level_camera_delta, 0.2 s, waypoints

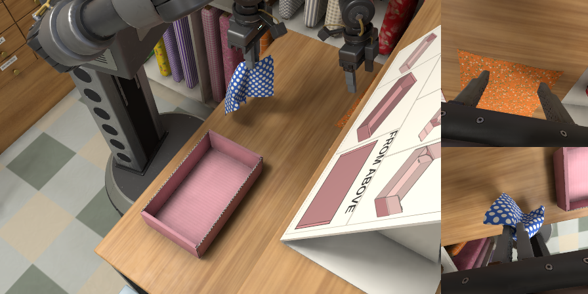R 22 685 701, 3 100 -3, -58 0 -82, 8. L 304 811 748, 21 97 -15, 63 -2 78, 78. Base. Camera 887, -6 83 56, 100 8 0

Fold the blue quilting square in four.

R495490520498500498496 L500500500
